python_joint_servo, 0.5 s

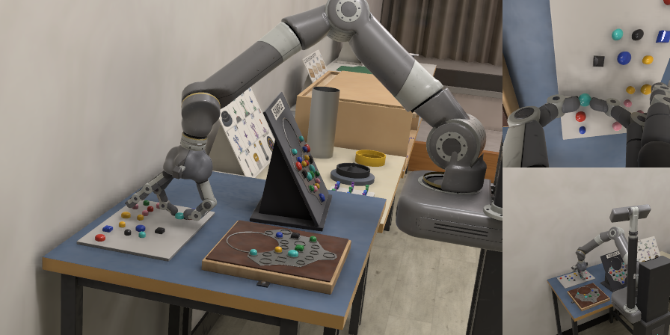R joints 8 44 34 93 -51 54 27, 669 164 875, 14 0 -99, 99 -1 14, 15, tips 0 -22 158, 30 115 165, 0 16 161, -30 115 165. Torso joints 721. Camera 74 1777 1525, 24 -93 -29, -96 -28 8
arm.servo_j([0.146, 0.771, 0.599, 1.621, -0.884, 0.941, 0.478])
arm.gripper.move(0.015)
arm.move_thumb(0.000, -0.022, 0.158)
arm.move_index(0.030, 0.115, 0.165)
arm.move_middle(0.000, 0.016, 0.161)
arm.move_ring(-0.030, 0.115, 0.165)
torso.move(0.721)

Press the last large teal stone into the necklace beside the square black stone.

arm.servo_j([0.202, 0.542, 0.686, 1.934, -0.823, 0.847, 0.619])
arm.gripper.move(0.000)
arm.move_thumb(0.000, -0.020, 0.157)
arm.move_index(0.030, 0.117, 0.164)
arm.move_middle(0.000, 0.011, 0.159)
arm.move_ring(-0.030, 0.110, 0.168)
